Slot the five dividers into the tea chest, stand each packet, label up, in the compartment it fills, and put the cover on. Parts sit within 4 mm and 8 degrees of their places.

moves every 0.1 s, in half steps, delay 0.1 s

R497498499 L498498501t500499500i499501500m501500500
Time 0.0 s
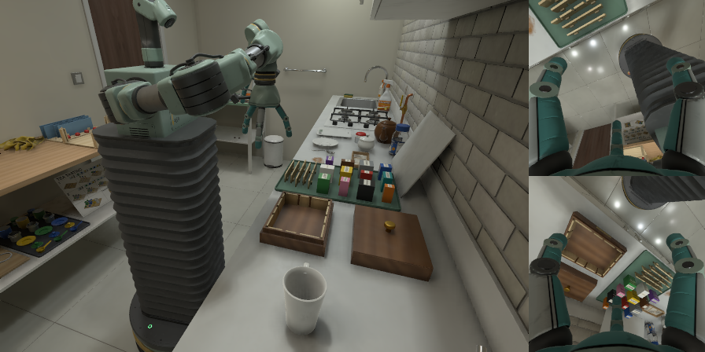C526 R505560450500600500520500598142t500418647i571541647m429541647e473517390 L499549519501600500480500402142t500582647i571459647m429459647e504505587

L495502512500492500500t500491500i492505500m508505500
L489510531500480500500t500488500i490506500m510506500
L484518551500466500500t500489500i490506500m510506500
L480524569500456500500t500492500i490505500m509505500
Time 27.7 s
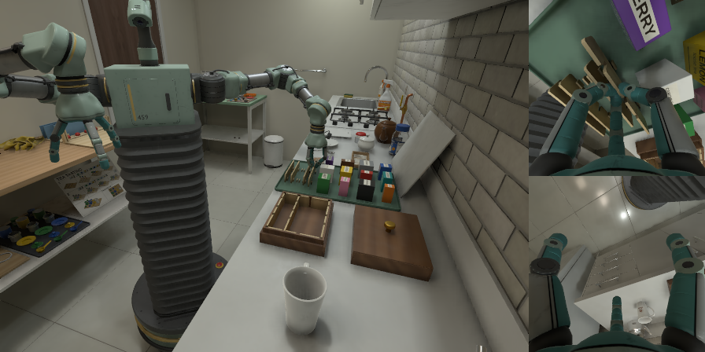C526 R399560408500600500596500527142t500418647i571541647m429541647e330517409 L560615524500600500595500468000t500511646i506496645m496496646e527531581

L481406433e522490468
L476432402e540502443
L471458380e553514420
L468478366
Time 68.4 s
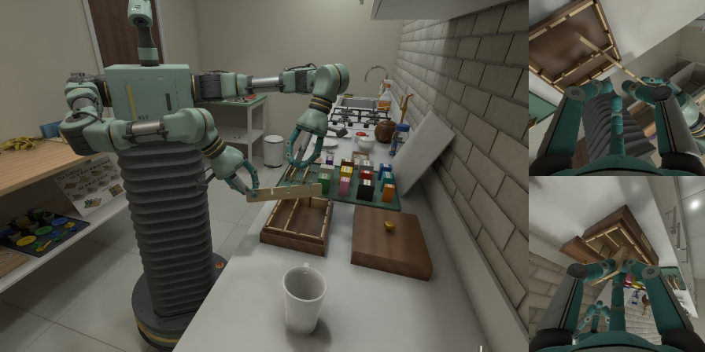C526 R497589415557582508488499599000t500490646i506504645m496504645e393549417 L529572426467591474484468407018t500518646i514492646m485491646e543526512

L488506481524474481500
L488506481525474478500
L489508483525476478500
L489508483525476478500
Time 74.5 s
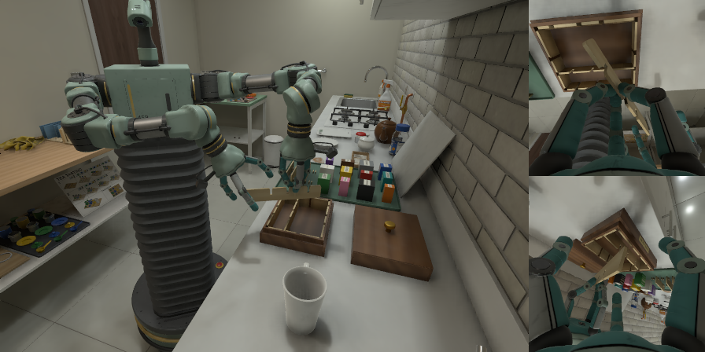C526 R497589415555583507488499599142t500419646i568539647m432539647e394546418 L527587418500600500512500401000t500510646i505495645m495495645e536523489

hold
hold
hold
hold
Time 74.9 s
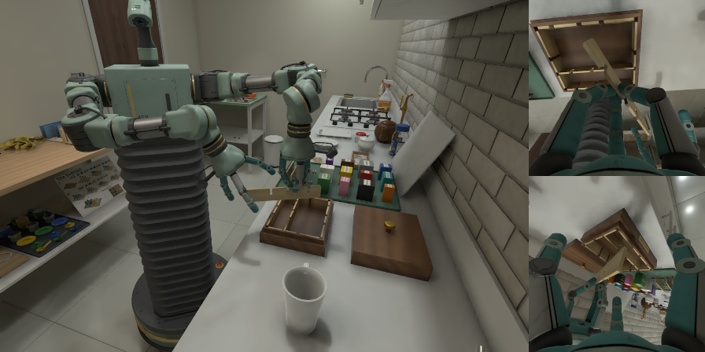C526 R497589415555583507488499599142t500418646i571541646m429541646e394546418 L527587418500600500512500401000t500510646i505495645m495495645e536523489

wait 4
R490492503
R479484499
R461472498
R438458494
R422452493503506501500
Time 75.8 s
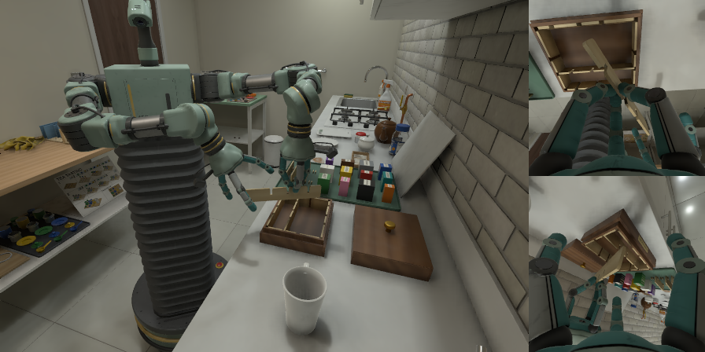C526 R495587414555583507488499599142t500418646i571541646m429541646e392546416 L527587418500600500512500401000t500510646i505495645m495495645e536523489

R416452494505516502500
R417460496509526504500
R418468498512532505500
R420472499514534506500
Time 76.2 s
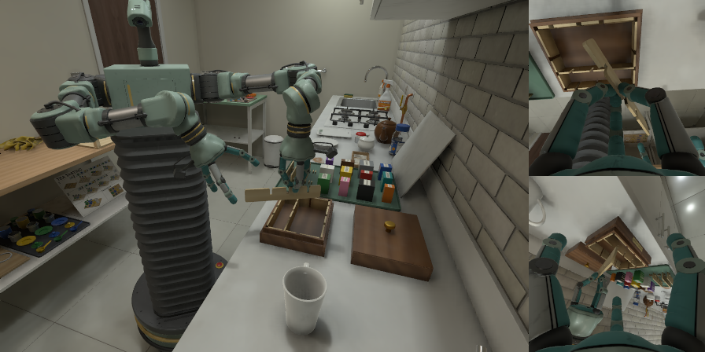C526 R482580413554584505497496600142t500418646i571541646m429541646e378542410 L527587418500600500512500401000t500510646i505495645m495495645e536523489

R419474497515536508500
R419476497514536509500
R418478498514536509500
R418478498514536509500
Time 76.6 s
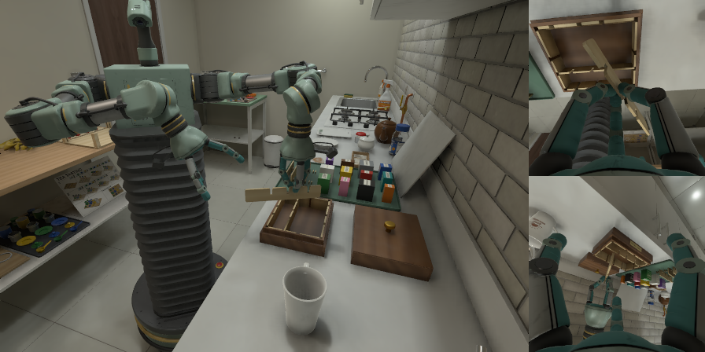C526 R471577412552585502514490598142t500418646i571541646m429541646e371540408 L527587418500600500512500401000t500510646i505495645m495495645e536523489

R419478500515536510500
R419478497513536511500
R420478499511536512500
R419478497511536512500
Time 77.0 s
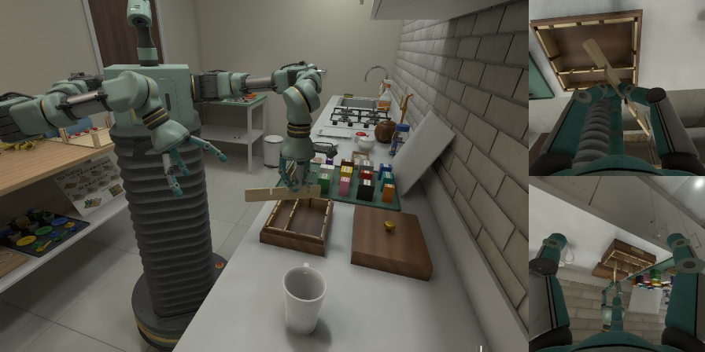C526 R459574412548588498534484593142t500418646i571541646m429541646e362537406 L527587418500600500512500401000t500510646i505495645m495495645e536523489

R420478499512534514500
R420476499512534514500
R420478499512534514500
R419478497512534514500
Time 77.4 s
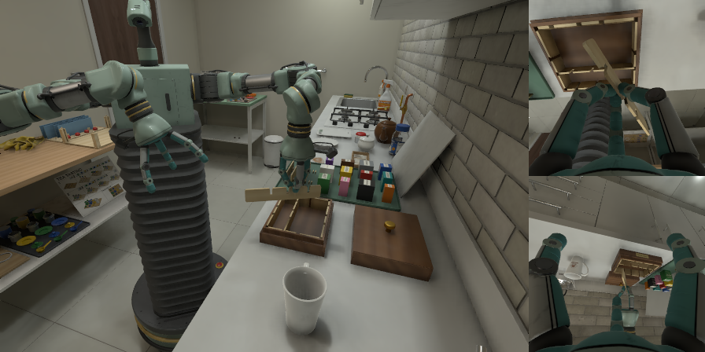C526 R446571411541591495552481584142t500418646i571541646m429541646e354533405 L527587418500600500512500401000t500510646i505495645m495495645e536523489

R419478497513534516500
R419478497511534517500
R419478497512534519500
R420478499510534519500
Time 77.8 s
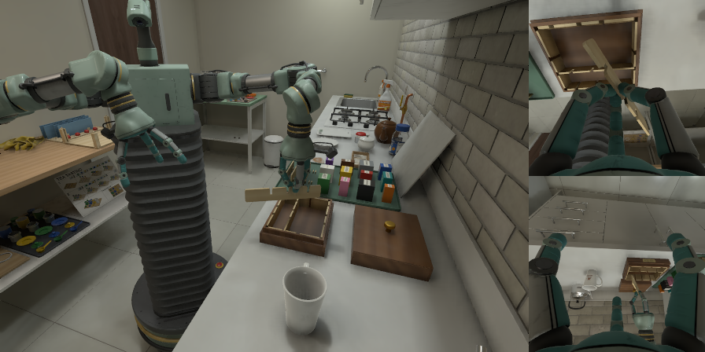C526 R433568410532595494570481569142t500418646i571541646m429541646e345528406 L527587418500600500512500401000t500510646i505495645m495495645e536523489

R419478497510534519500
R420476499510534519500
R419478497510534519500
R421478496510532519500
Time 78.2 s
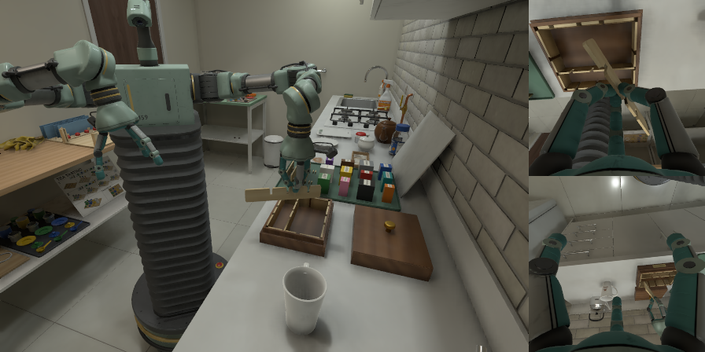C526 R422565410522597494581485556142t500418646i571541646m429541646e340524406 L527587418500600500512500401000t500510646i505495645m495495645e536523489

R421478496508532520500
R422478498508530520500
R424478497508530520500
R433480497508526520500
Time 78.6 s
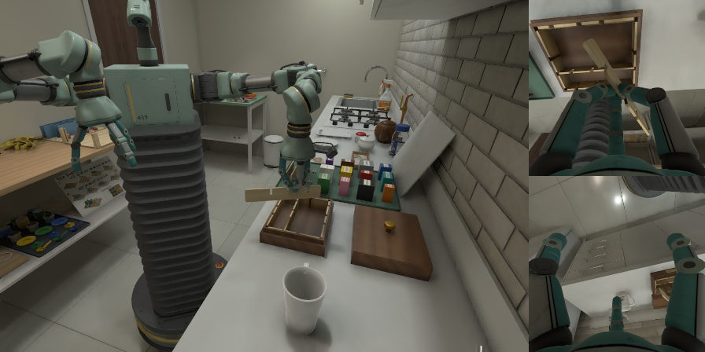C526 R409562409511599496591492541142t500418646i571541646m429541646e334519408 L527587418500600500512500401000t500510646i505495645m495495645e536523489

R444484497507522517500
R462488500505516513500
R476492501
R488496502
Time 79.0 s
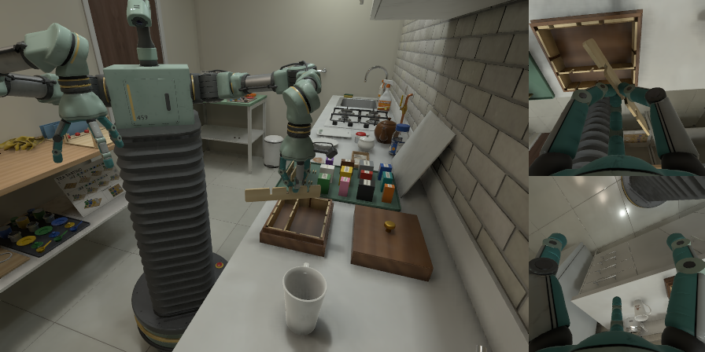C526 R400560408501600500596500527142t500418646i571541646m429541646e330514410 L527587418500600500512500401000t500510646i505495645m495495645e536523489

hold
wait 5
R498500501
hold
hold
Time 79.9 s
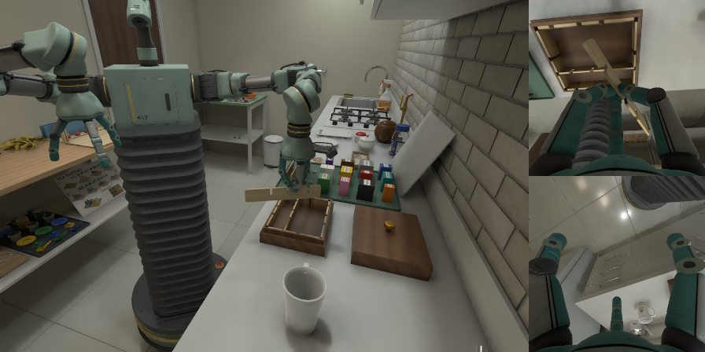C526 R399560408499600500596501526142t500418646i571541646m429541646e330514410 L527587418500600500512500401000t500510646i505495645m495495645e536523489

L499498507500486500500
R497498504 L501502511500470500500
L506506515500456500500
L508512520500450500500
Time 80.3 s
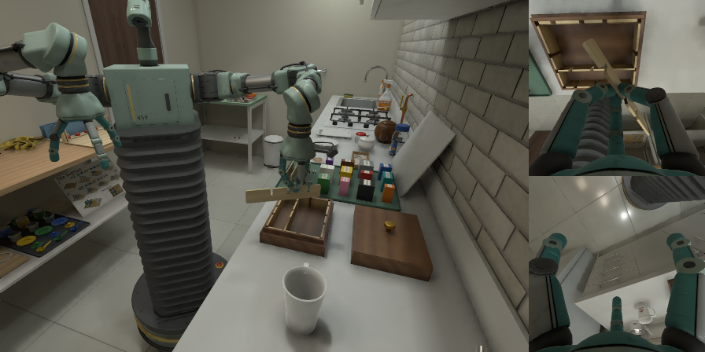C526 R399560408499600500596501526142t500418646i571541646m429541646e330514410 L527587419500600500520500402000t500510646i505495645m495495645e536523489

L513516525500448500500
L515522528500446500500
L518528534500446500500
L519532537500446500500
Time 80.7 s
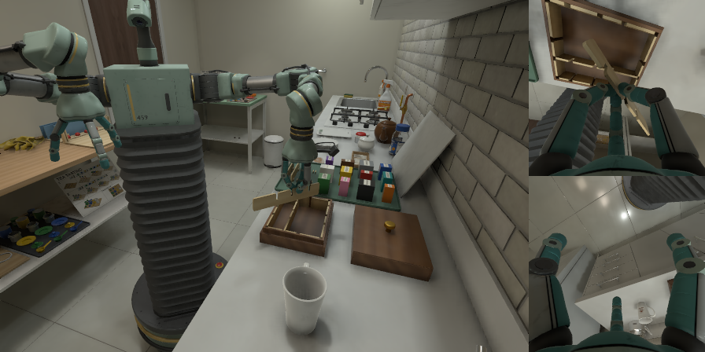C526 R399560409499600500596501527142t500418646i571541646m429541646e330514410 L530591423500600500550500413000t500510646i505495645m495495645e539526494

L520536539501446502500
L522536538501446502500
L521536536500446500500
L520534535502446499500
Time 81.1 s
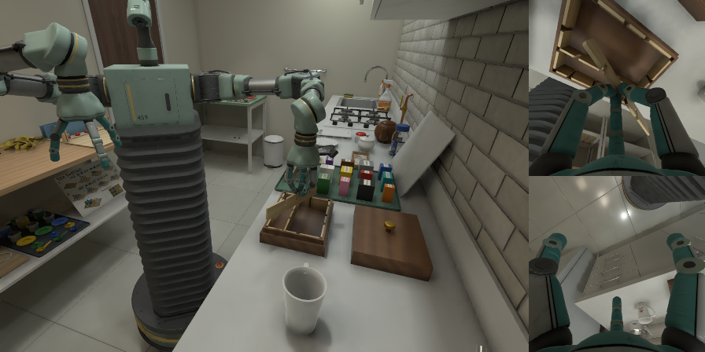C526 R399560409499600500596501527142t500418646i571541646m429541646e330514410 L533596428499600500570500429000t500510646i505495645m495495645e540529498

L517530532502446499500
L514528531502446499500
L517528532500450500500
L518528534500456500500
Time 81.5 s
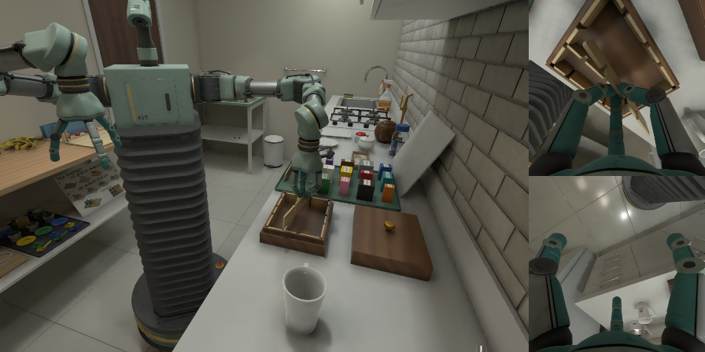C526 R399560409499600500596501527142t500418646i571541646m429541646e330514410 L536601433500600500588501452000t500510646i505495645m495495645e542533502

L517522532500468500500
L511514526
hold
hold
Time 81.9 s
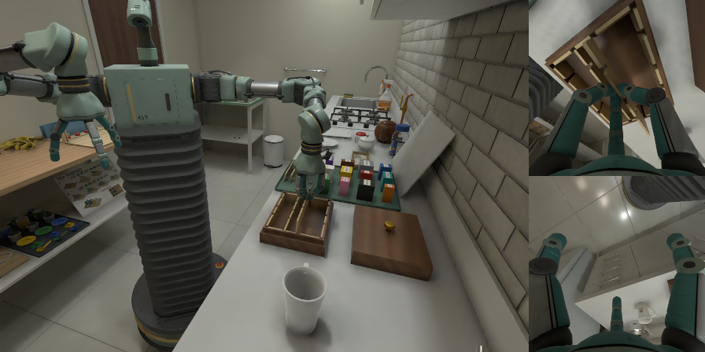C526 R399560409499600500596501527142t500418646i571541646m429541646e330514410 L539605438499600500595501468000t500510646i505495645m495495645e543535507

L499498503
hold
hold
hold
hold
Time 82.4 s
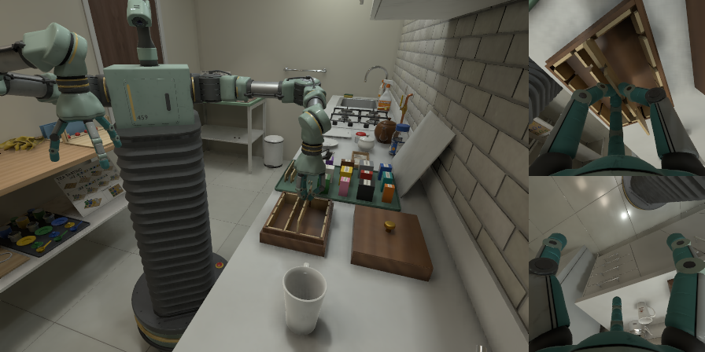C526 R399560408499600500596501526142t500418646i571541646m429541646e330514410 L540606438499600500595501468000t500510646i505495645m495495645e543536508

L496496502
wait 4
L498498505496500497500
L498502505494500497500
L499506507
L500510504
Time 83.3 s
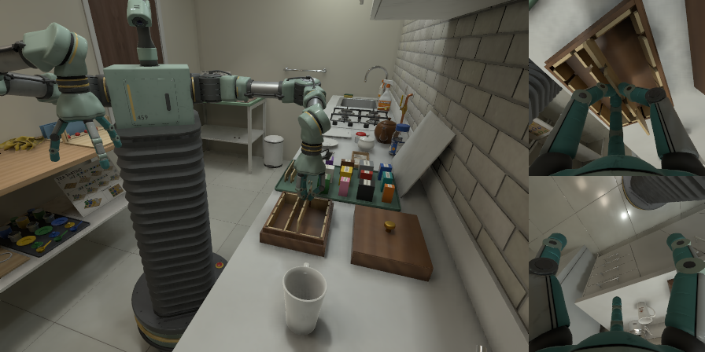C526 R399560408499600500596501527142t500418646i571541646m429541646e330514410 L540606438500600499595499468000t500510646i505495645m495495645e543536508

L499512503
L498514501
L496512502
L496512502
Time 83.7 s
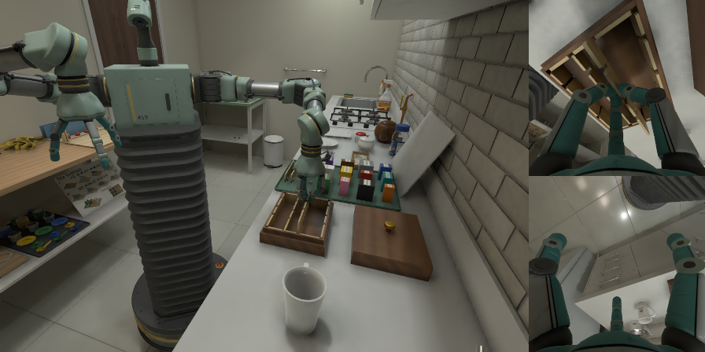C526 R399560409499600500596501527142t500418646i571541646m429541646e330514410 L540608438501600498595499468000t500510646i505495645m495495645e543537509

L496512502
L496512502
L496512502
L498512501
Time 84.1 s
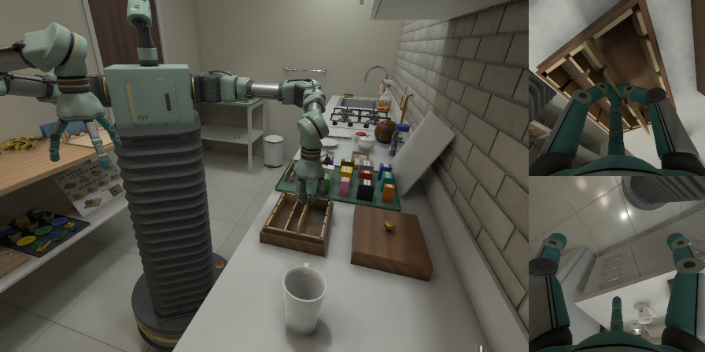C526 R399560409499600500596501527142t500418646i571541646m429541646e330514410 L540611438501600498595498468000t500510646i505495645m495495645e543538509

L498512501
L498512501e498500488
L496512502
L496512502
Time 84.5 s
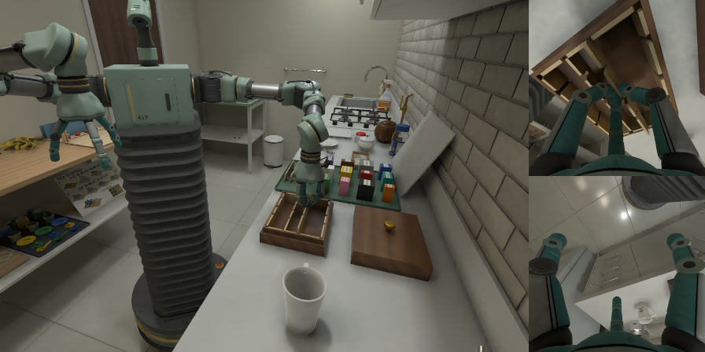C526 R399560409499600500596501527142t500418646i571541646m429541646e330514410 L540613438501600498595498468000t500510646i505495645m495495645e543539509

R496498502 L496512502
L497514504
L498514501
L498514501
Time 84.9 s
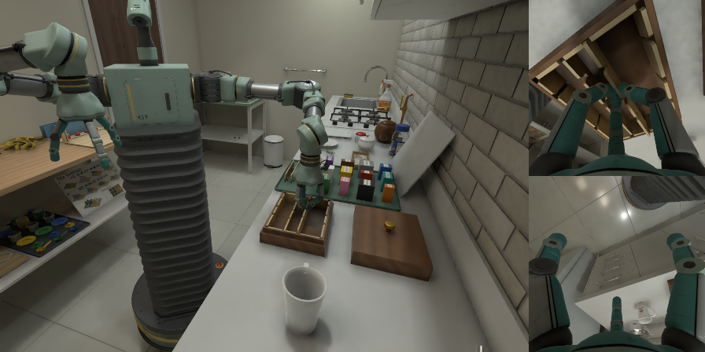C526 R399560409499600500596501527142t500418646i571541646m429541646e330514410 L540615438501600498595499468000t500510646i505495645m495495645e543539508

L498512501
L496508502
hold
hold
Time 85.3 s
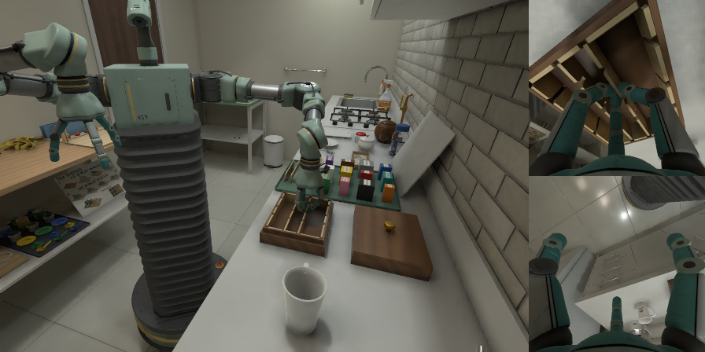C526 R399560408499600500596501526142t500418646i571541646m429541646e330514410 L540618438501600498595499468000t500510646i505495645m495495645e543540508

Lt500478487i476515480m524515479
Lt500490495i489507493m511507493
Lt500501500i501500500m499500500
Lt500502500i502499500m499499500
Lt500503500i502499500m498499500
Lt500502499i502499499m498499499
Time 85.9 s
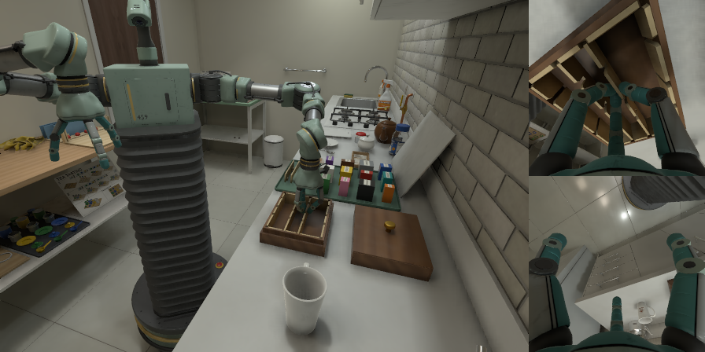C526 R399560409499600500596501527142t500418646i571541646m429541646e330514410 L540618438501600498595498468004t500512647i507494646m494494646e543540508

hold
hold
Lt500499500i501500500
Lt500500501i502499501m497499501
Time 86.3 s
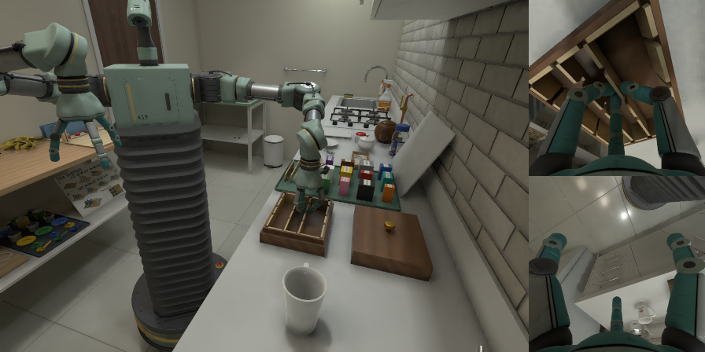C526 R399560408499600500596501527142t500418646i571541646m429541646e330514410 L540618438501600498595499468008t500514646i509493645m492493645e543540508

Li503499502m496499501
hold
Li503500501m497500501
hold
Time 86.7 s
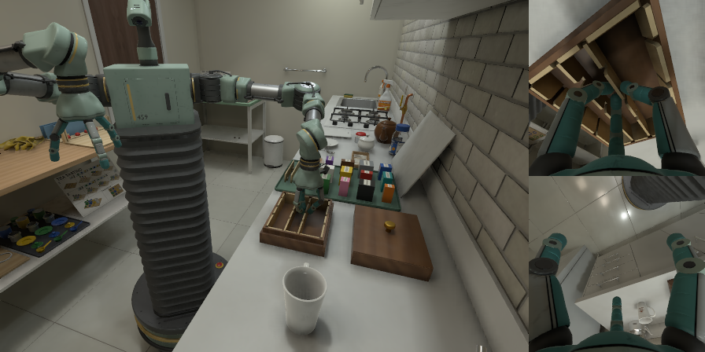C526 R399560409499600500596501527142t500418646i571541646m429541646e330514410 L540618438501600498595499468011t500514647i511492646m489492646e543540508

Lt500501500
L497490504
L497474504
L496454513
L493430531
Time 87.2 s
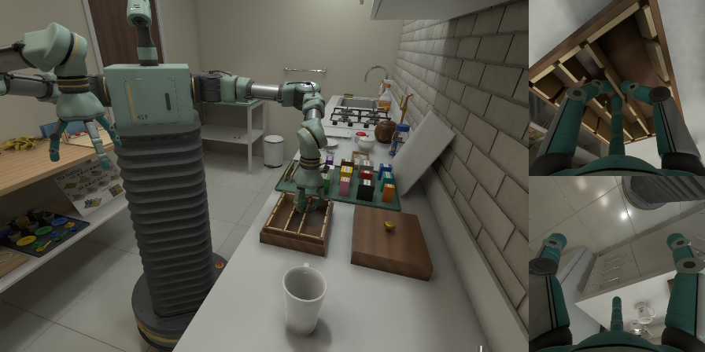C526 R399560408499600500596501527142t500418646i571541646m429541646e330514410 L540617438501600498595498468014t500515647i513493646m487493647e543540508

L489420557
L486428589
L483446615503500501500
L479470633
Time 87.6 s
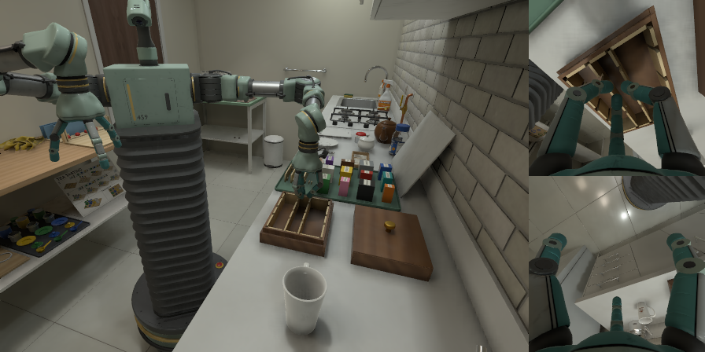C526 R399560408499600500596501527142t500418646i571541646m429541646e330514410 L538605449501600498595498468014t500515647i513493646m487493647e545536521

L478484643
L476494648
L477496650
L477498650503500501500
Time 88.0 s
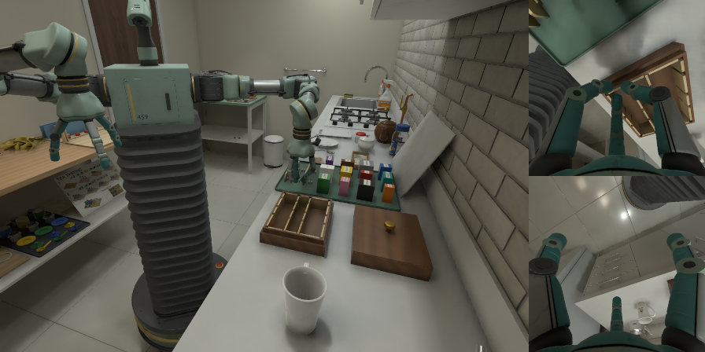C526 R399560409499600500596501527142t500418646i571541646m429541646e330514410 L536604472501600498595499468014t500515647i513493646m487493647e544537542

L476498648e457518638
L477498645e450520637
L477498636
L480498626
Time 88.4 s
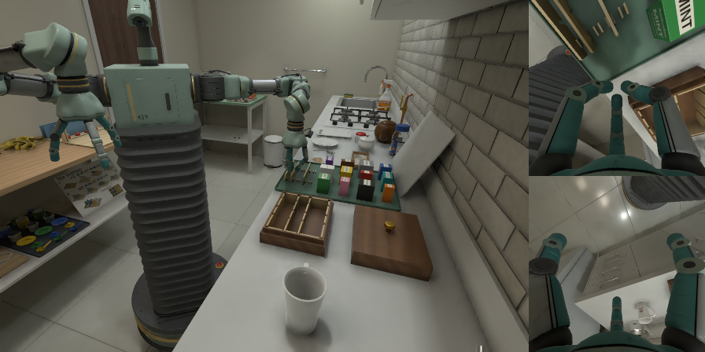C526 R399560409499600500596501526142t500418646i571541646m429541646e330515410 L533604494501600499595499468014t500515647i513493646m487493647e536539565

L481498609503500501500
L486502593
L487510574e456506562
L489524557e464508548
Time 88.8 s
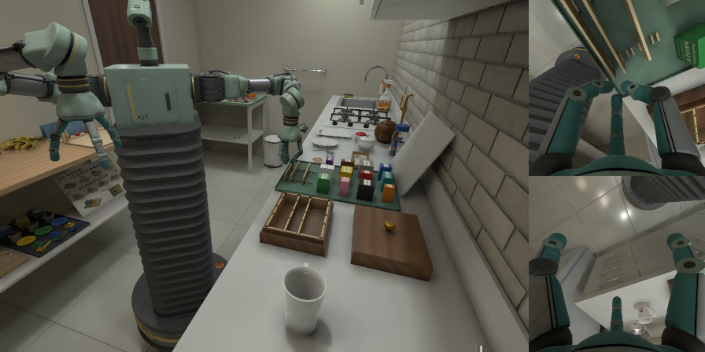C526 R399560409499600500596501526142t500418646i571541646m429541646e330515410 L530604509500600500595500468014t500515647i513493646m487493647e529540578

L492534540
L493534526
L496526513
L497516506
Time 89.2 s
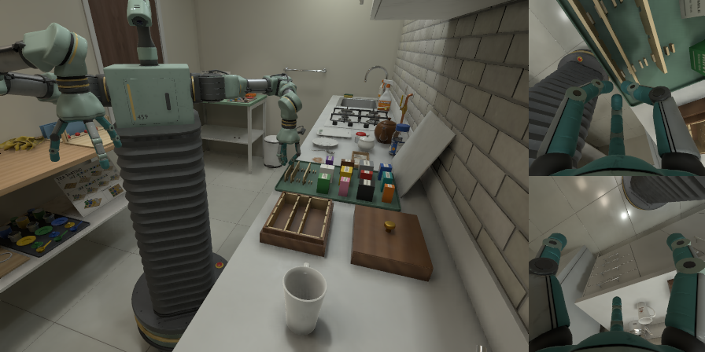C526 R399560409499600500596501527142t500418646i571541646m429541646e330515410 L530609515500600500595500468014t500515647i513493646m487493647e524541584

L497510504
L498506501
hold
L498500501
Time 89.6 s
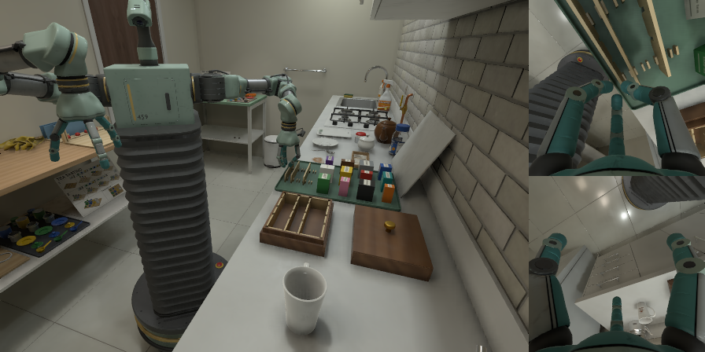C526 R399560408499600500596501527142t500418646i571541646m429541646e330514410 L530611515500600500595500468014t500515647i513493646m487493647e524541585

hold
hold
L498516501
L500532500
L500542500
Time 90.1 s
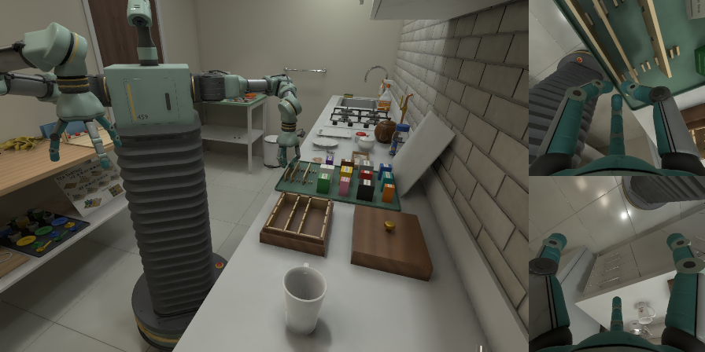C526 R399560409499600500596501527142t500418646i571541646m429541646e330514410 L530613515500600500595500468014t500515647i513493646m487493647e524541584

L498540501
L498526501
L496514502
hold
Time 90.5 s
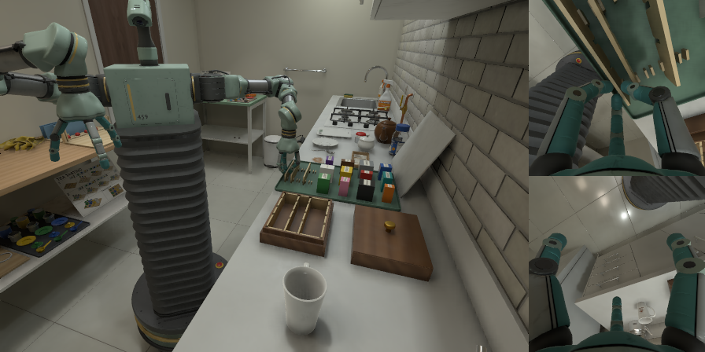C526 R399560408499600500596501526142t500418646i571541646m429541646e330514410 L530619515500600500595500468014t500515647i513493646m487493647e525542583

hold
hold
Lt500496500i497502500m504502500
Lt500495500i496502500
Lt500495500i496502500m505503500
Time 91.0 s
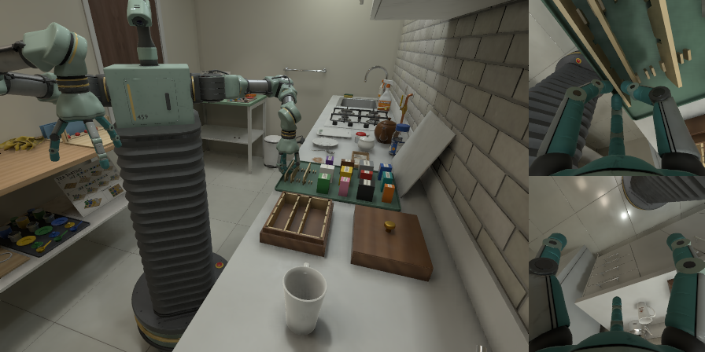C526 R399560409499600500596501527142t500418646i571541646m429541646e330514410 L530619515500600500595500468013t500515647i513493646m488493647e525542583

Lt500500499i496503500m505503500
Li501500500m505504500
Lt500498499i499501499m504503499
Lt500487495i488507493m511508492
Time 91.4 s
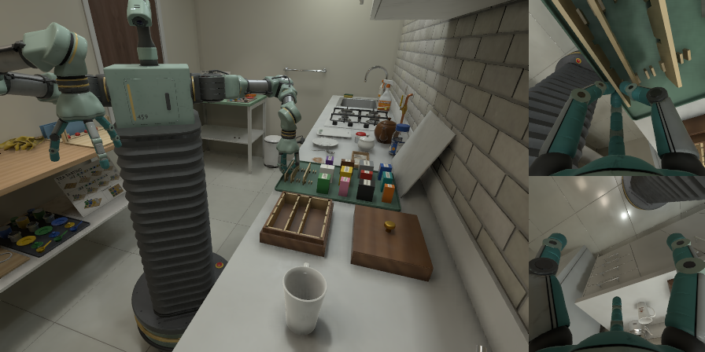C526 R399560409499600500596501526142t500418646i571541646m429541646e330514410 L530619515500600500595500468006t500514647i509494647m492495648e525542583

Lt500477488i476514482m521514481
Lt500472482i470518474m528518473
hold
Lm528518474
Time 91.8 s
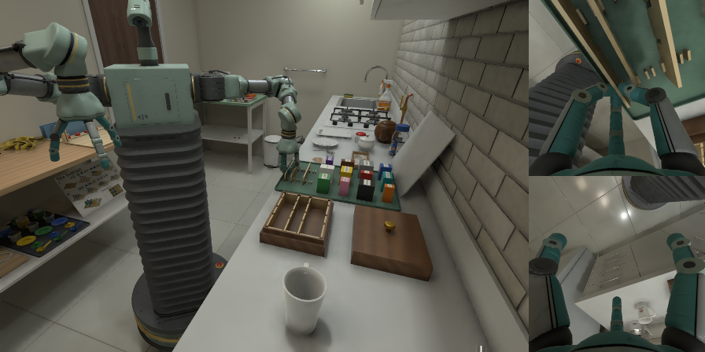C526 R399560409499600500596501527142t500418646i571541646m429541646e330514410 L530619515500600500595500468000t500510646i505495645m495496646e525542583

Lt500475484i473517476
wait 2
L498478501e499502503
L497458499
L498424492
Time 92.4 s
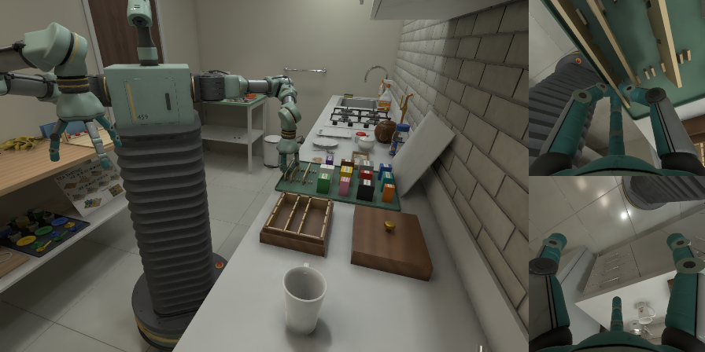C526 R399560409499600500596501527142t500418646i571541646m429541646e330514410 L530619515500600500595500468000t500510646i505495645m495496646e525542583

L499402480
L505398457500494500500
L506410434500486500500
L509436409500472500500e561496409
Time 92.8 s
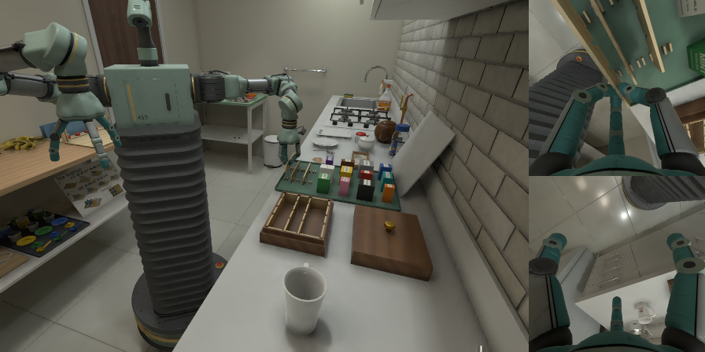C526 R399560409499600500596501526142t500418646i571541646m429541646e330515410 L530606513500600500595500468000t500510646i505495645m495495646e526540582

L510460398500460500500e564500394
L511478391501452502500e562502382
L511488388500448500500
L510494389500448500500
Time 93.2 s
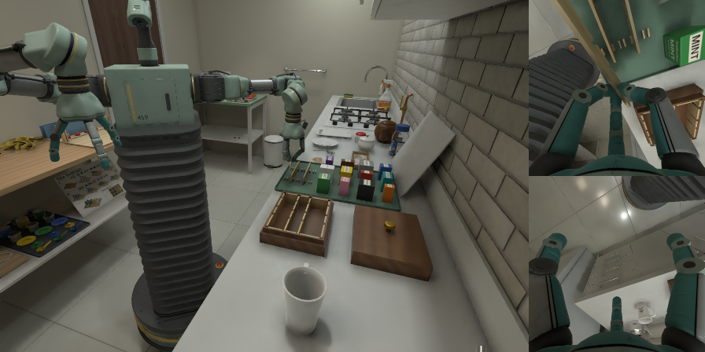C526 R399560408499600500596501527142t500418646i571541646m429541646e330514410 L532599495500600500599500489000t500510646i505495645m495495646e537539564

L510496389500448500500
L510496389500448500500
L511496388500446500500
L511496388500446500500
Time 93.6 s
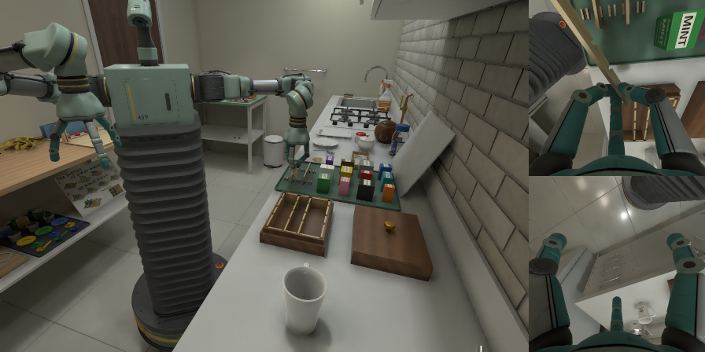C526 R399560408499600500596501527142t500418646i571541646m429541646e330514410 L534598480499600500599500514000t500510646i505495645m495495646e542537550

L511496388499446498500
L510496389499448498500
L510496389499448498500
L510496389500448500500e498488384
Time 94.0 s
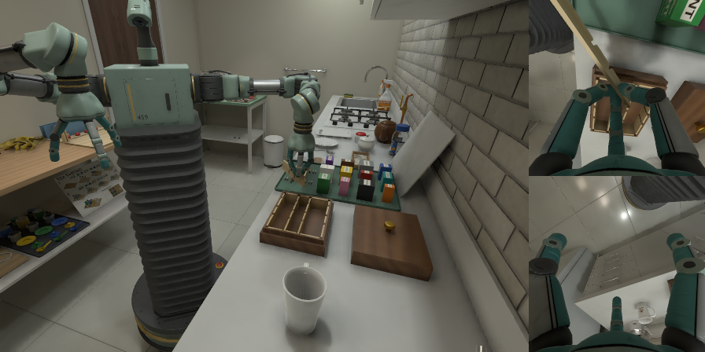C526 R399560408499600500596501526142t500418646i571541646m429541646e330514410 L536598462499600500591500542000t500510646i505495645m495495646e545535532

L510496389500448500500
L511496391500446500500
L511496395499446498500
L510498402499446498500
